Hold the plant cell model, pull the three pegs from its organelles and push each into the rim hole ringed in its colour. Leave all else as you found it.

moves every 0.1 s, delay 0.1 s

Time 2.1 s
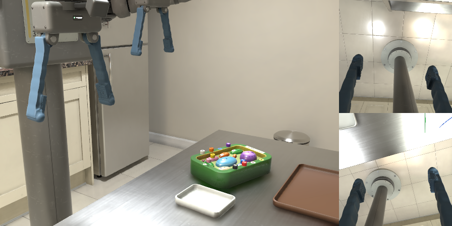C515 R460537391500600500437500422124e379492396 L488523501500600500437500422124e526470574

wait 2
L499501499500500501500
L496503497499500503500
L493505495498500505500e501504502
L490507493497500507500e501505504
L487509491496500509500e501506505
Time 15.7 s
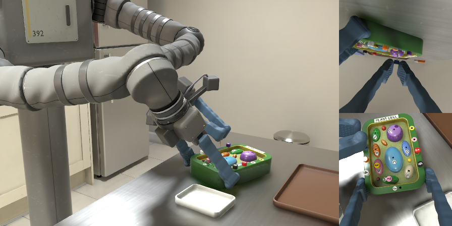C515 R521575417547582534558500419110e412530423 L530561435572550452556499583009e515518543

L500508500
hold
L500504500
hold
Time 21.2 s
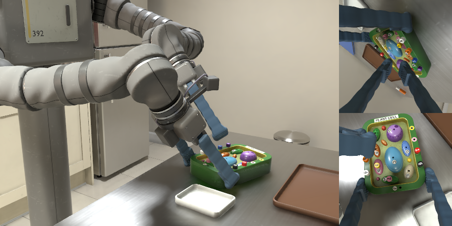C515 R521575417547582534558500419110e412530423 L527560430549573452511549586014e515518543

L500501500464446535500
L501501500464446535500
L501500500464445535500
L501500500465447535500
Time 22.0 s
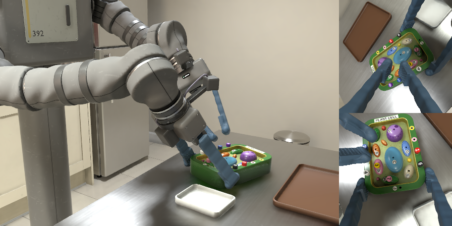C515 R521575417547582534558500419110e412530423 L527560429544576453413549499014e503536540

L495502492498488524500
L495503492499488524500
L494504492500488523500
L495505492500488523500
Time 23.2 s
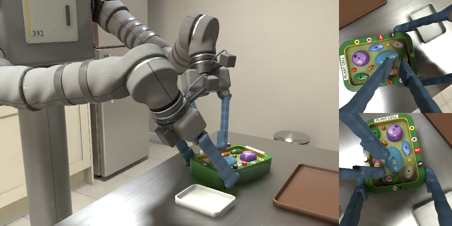C515 R521575417547582534558500419110e412530423 L523566424512591459404500472014e498532528

hold
L500505500
L500509500
L500512500
L500511500
hold
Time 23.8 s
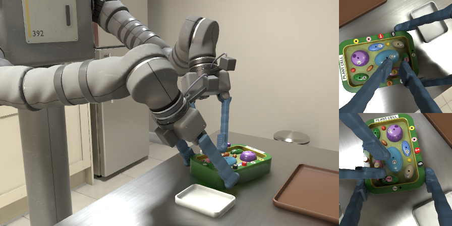C515 R521575417547582534558500419110e412530423 L523568424512591459404500472014e498533529

L500504500
hold
hold
L500500500500500500493
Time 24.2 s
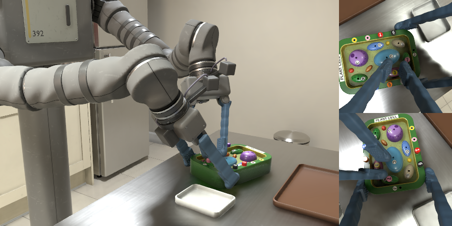C515 R521575417547582534558500419110e412530423 L523570424512591459404500472014e497534529

hold
hold
hold
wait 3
L500501500500500500497
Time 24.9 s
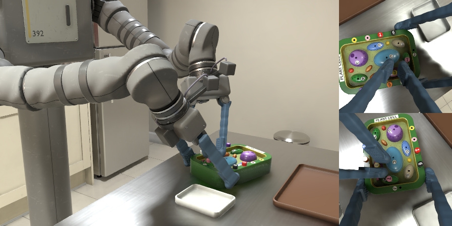C515 R521575417547582534558500419110e412530423 L523570424512591459404500472009e497534529

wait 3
L500498500
L500494500
L500490500
L500485500
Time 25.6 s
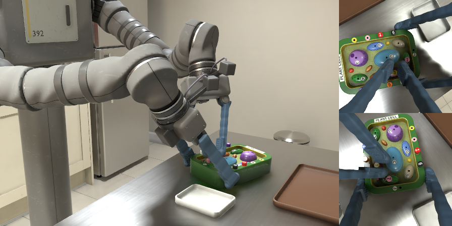C515 R521575417547582534558500419110e412530423 L523570424512591460404500472009e498534529

L500484500
L501484500
L504486499500501500500
L509488497500502500500
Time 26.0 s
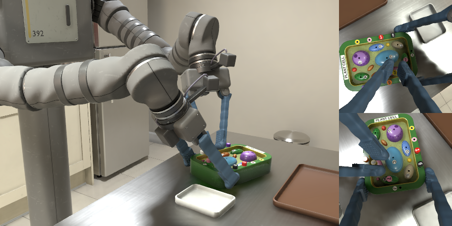C515 R521575417547582534558500419110e412530423 L523566424512591459404500472009e498532528

L517491495500503500500
L526493494500505500500
L536495491500508500500
L544497490500510500500
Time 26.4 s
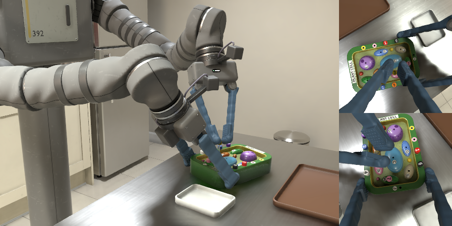C515 R521575417547582534558500419110e412530423 L527562423511591459403500474009e500528526

L544498489500510500500
L540500490500509500500
L533501492
L525503494499504499500
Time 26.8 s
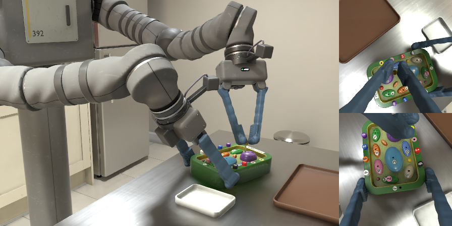C515 R521575417547582534558500419110e412530423 L540561420506591459401499484009e501516520

L516505496
L509506498
L504505499
hold
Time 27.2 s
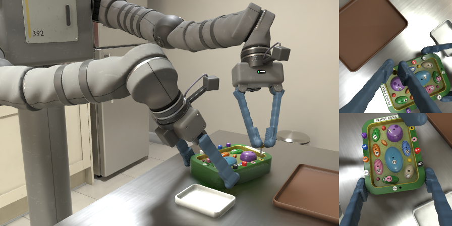C515 R521575417547582534558500419110e412530423 L547562418504591458401500489009e499508516

hold
hold
hold
L500502500
L500504500
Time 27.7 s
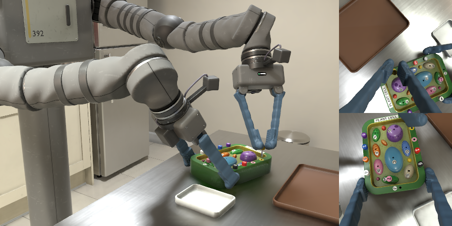C515 R521575417547582534558500419110e412530423 L548563418505591458401500489009e499508516

L500506500
L500508499
hold
hold
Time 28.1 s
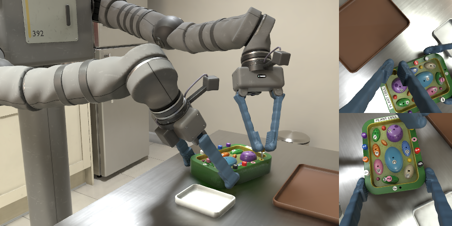C515 R521575417547582534558500419110e412530423 L548564418505591458401500489009e499509516

L500501500
hold
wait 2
L500504500
L500507500
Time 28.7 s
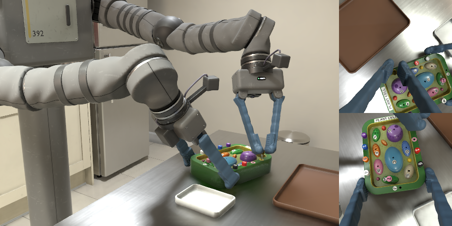C515 R521575417547582534558500419110e412530423 L548565418505591458401500489009e499509516

L500509500
L500509500
L500506500
L500504500500500500506
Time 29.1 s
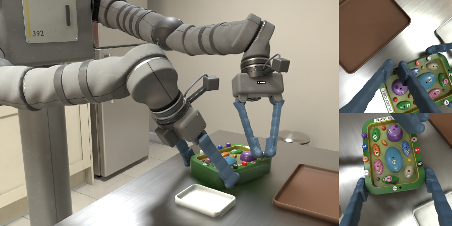C515 R521575417547582534558500419110e412530423 L548567418505590458401500489009e498510515

L500503500
hold
hold
hold
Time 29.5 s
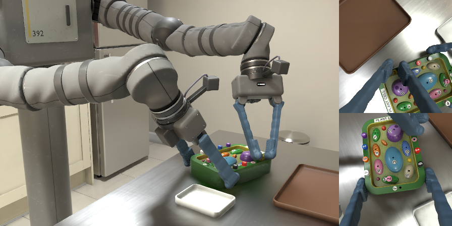C515 R521575417547582534558500419110e412530423 L548568418505591458401500489014e498510515

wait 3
L500494499
L500489499
L500488498
hold
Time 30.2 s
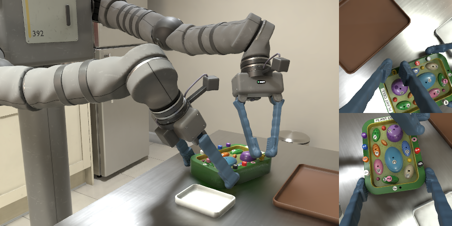C515 R521575417547582534558500419110e412530423 L548566418505591458401500489015e498509515

hold
L500500499
L500500500500500500486
hold
L500500500
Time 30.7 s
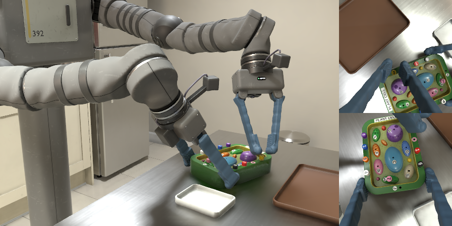C515 R521575417547582534558500419110e412530423 L548565418505590458401500489015e498508515

hold
hold
hold
L500501500
L500504500
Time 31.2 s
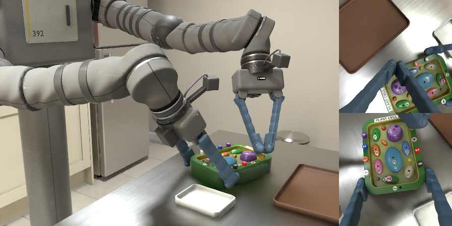C515 R521575417547582534558500419110e412530423 L548565418505590458401500489000e499509515

L500507500
L500509500
L500508500
L500506500
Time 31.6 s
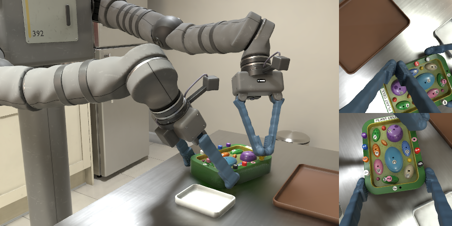C515 R521575417547582534558500419110e412530423 L548567418505590458401500489000e498509515

hold
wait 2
L500500500
L499495500501501500500
L494492500501503500500
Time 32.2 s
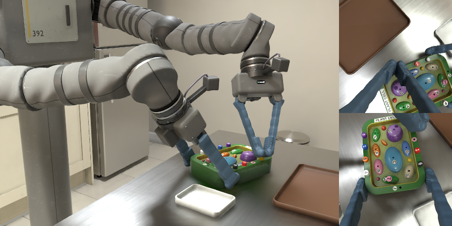C515 R521575417547582533558500419110e412530423 L548567418505590458401500489000e498509515

L487491499500507500514
L478493499500513500500
L472496499500519500500
L468497498500523500500
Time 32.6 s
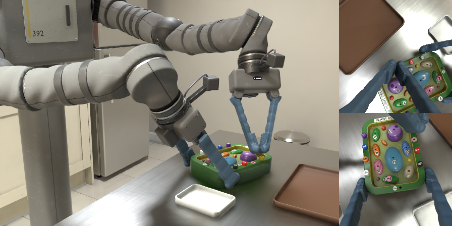C515 R521575417547582534558500419110e412530423 L545565418503591458400501493000e498510516

L466498498500525501500
L466499498500526501500
L466499498500527501500
L466500499500526500500
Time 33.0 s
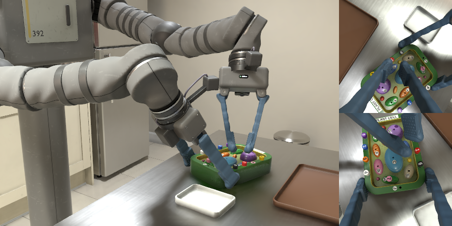C515 R521575417547582534558500419110e412530423 L534564417492591459402501521014e498513516

L466501499500525500500
L468502499500522500500
L472504499500518501500
L481505500
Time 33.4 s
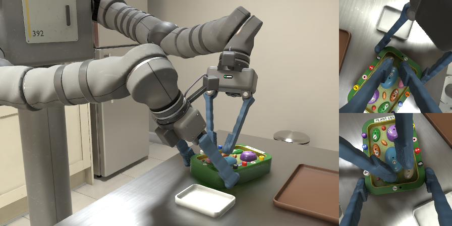C515 R521575417547582534558500419110e412530423 L523564416481591462412501547014e495513514

L490506500501506501500
L496505500
hold
L500501500500500500500
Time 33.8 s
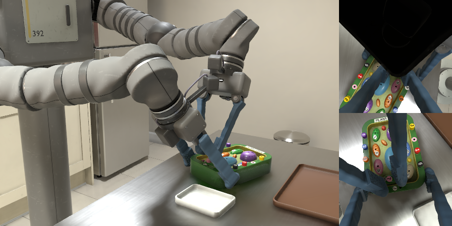C515 R521575417547582534558500419110e412530423 L519566416477591465417500555014e494513512

hold
hold
hold
L500504500
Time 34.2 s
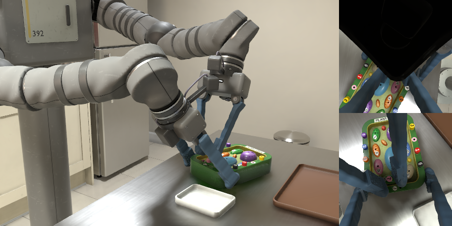C515 R521575417547582534558500419110e412530423 L518566416477591465417500555014e494513512

L500507501
L500509501
L500509501
hold
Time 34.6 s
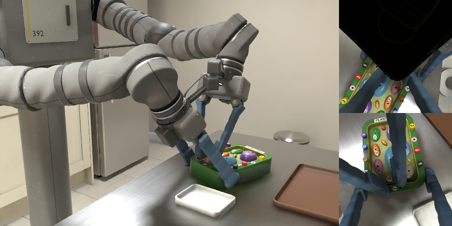C515 R521575417547582534558500419110e412530423 L518568417477591465417500555014e494514512

L500504500
hold
hold
L500501500500500500493
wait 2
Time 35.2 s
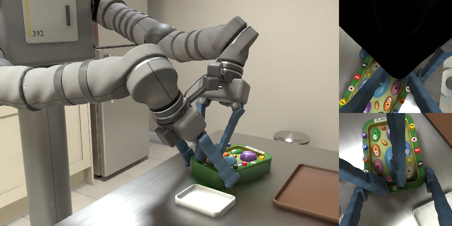C515 R521575417547582534558500419110e412530423 L518569417477591465417500555014e493514513

hold
hold
hold
L500501500500500500497
hold
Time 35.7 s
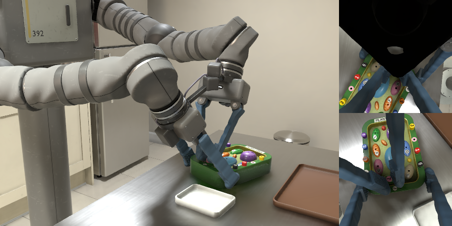C515 R521575417547582534558500419110e412530423 L518569417477591465417500555009e493514513

hold
L500498500
L500494500
L500490500
L500486499
L500483499
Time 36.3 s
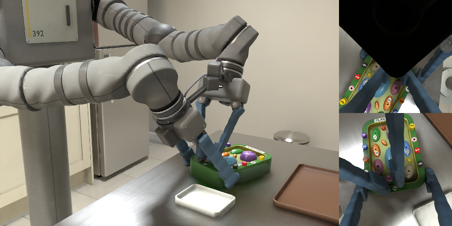C515 R521575417547582534558500419110e412530423 L518568417477591465417500555009e494514513

L501483499
L506486499500496500500
L512490499500492500500
L519493499500486500500
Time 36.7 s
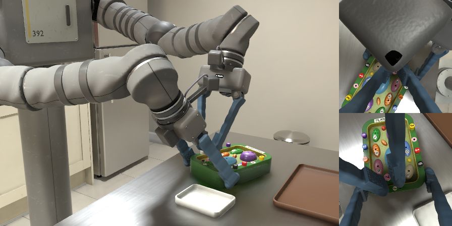C515 R521575417547582534558500419110e412530423 L518564417477591465417500555009e494513513

L524495498500481500500e509498507
L527497498500478500500
L527498498500476500500
L526499498500475500500
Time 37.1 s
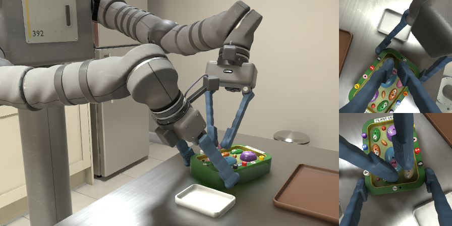C515 R521575417547582534558500419110e412530423 L525561416484591461408500539009e496512514

L526500498500475499500
L527500498499475499500
L527501498499476500500
L526502498499478500500
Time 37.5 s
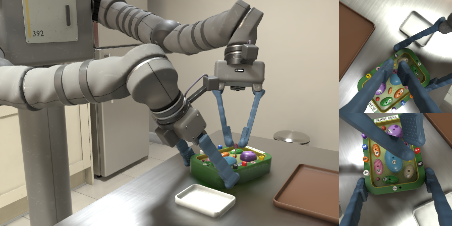C515 R521575417547582534558500419110e412530423 L534561415495591458401500513009e498512516

L524503498500482500500
L517505499500488499500
L510506499
hold
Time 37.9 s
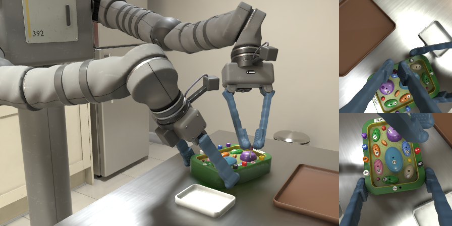C515 R521575417547582534558500419110e412530423 L541562415503591458400500492009e498510515

L502503500500499500500
hold
hold
hold
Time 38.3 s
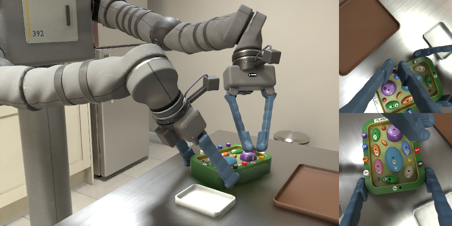C515 R521575417547582534558500419110e412530423 L542563415505591458401500489009e497510514

L500502500
L500504500
L500506500
L500508500
hold
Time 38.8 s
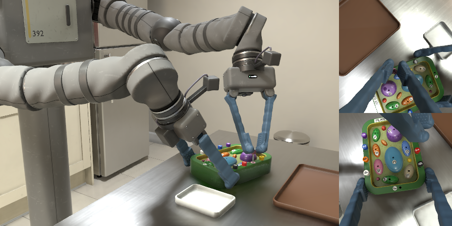C515 R521575417547582534558500419110e412530423 L542564415505591458401500489009e497510514

hold
hold
hold
L500504500
L500506500
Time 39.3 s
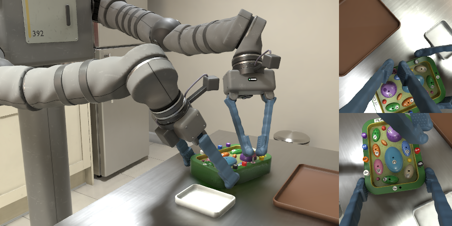C515 R521575417547582534558500419110e412530423 L542565415505591458401500489009e497510514

L500508500
L500508500
hold
L500504500500500500506
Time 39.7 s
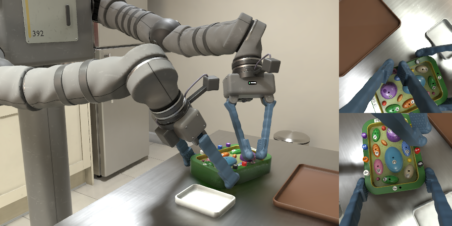C515 R521575417547582534558500419110e412530423 L542567415505591458401500489009e497511514

hold
hold
hold
hold
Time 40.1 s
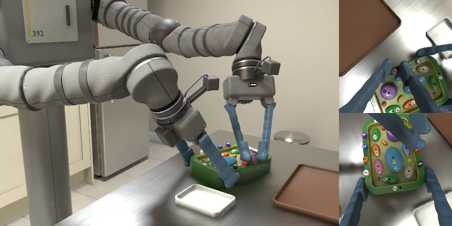C515 R521575417547582534558500419110e412530423 L542568415505591458401500489015e497511514

hold
L501494499
L501489498
L501489497
L500493497
hold
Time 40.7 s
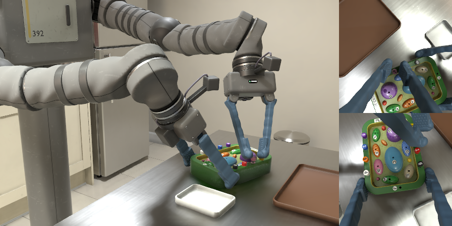C515 R521575417547582534558500419110e412530423 L542566415505591458401500489015e497510514

hold
hold
L500500500500500500486
hold
hold
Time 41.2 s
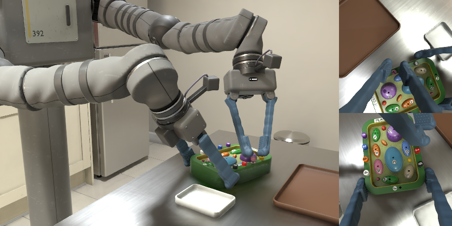C515 R521575417547582534558500419110e412530423 L542565414505591458401500489015e496508513

hold
L501501500
L501504500
L500507499
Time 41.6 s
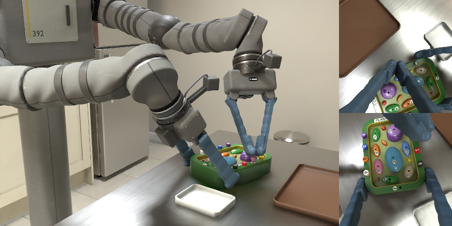C515 R521575417547582534558500419110e412530423 L542565414505591458401500489000e496509513

L500509499
L500508500
L500507501
hold
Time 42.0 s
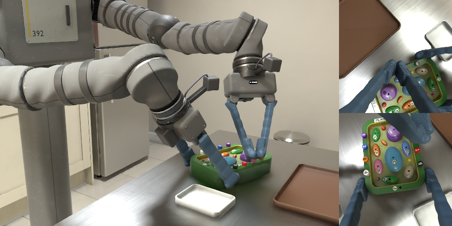C515 R521575417547582534558500419110e412530423 L542567414505591458401500489000e496508512

hold
hold
R500501500500500500513 L500499501
R500500500 L500494501
L500487502
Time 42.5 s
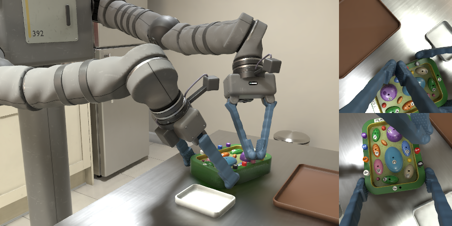C515 R521575417547582534558500419110e412530423 L542567414505591458401500489000e496509513

L500480503500500500540
L499474506500500500540
R500499500 L498472510500500500540
R499496499 L498471513500500500540
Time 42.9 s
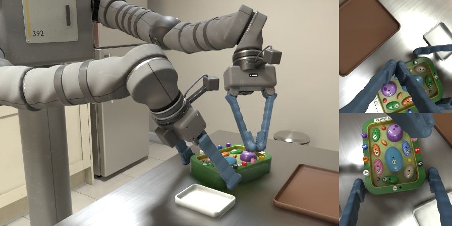C515 R521575417547582534558500419124e412530423 L542562415505591458401500489000e497509514

R498492498 L498472515500500500540
R495482496 L497476516500500500527
R492471494 L497480516
R488457491 L497484515
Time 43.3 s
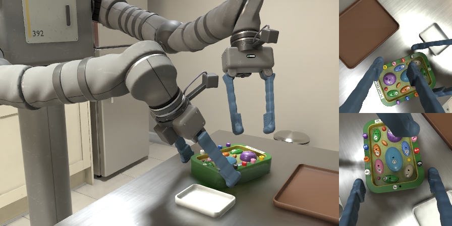C515 R520573416547582534558500419124e412529422 L542553419505590458401501489050e501513519

R485449490 L498487512e509502511
R485448489 L498491510
R487455491 L499494507
R491469493 L499496505
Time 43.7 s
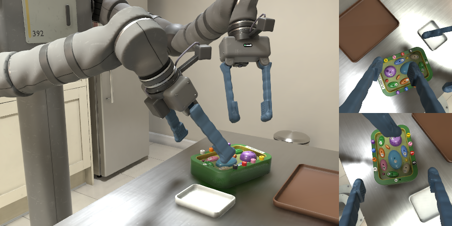C515 R516558413547582533558500419124e408525417 L541548423506590458401501489050e504515523

hold
hold
R499498500
hold
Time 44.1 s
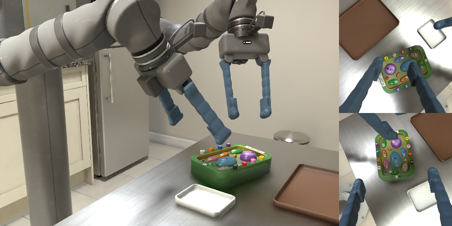C515 R514551411547582534558500419124e407521414 L541548425505590458401501489050e505515524

hold
hold
hold
hold
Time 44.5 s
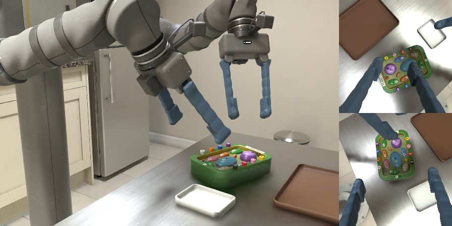C515 R514550411547582534558500419124e407521414 L541547425505591458401500489050e505515524

hold
hold
hold
hold
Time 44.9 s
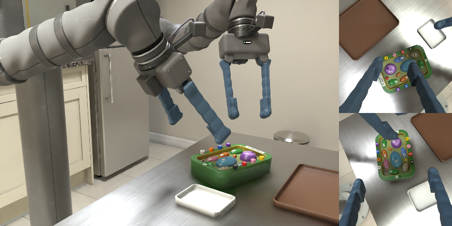C515 R514550411547582534558500419124e407521414 L541547425505591458401500489050e505515524

done
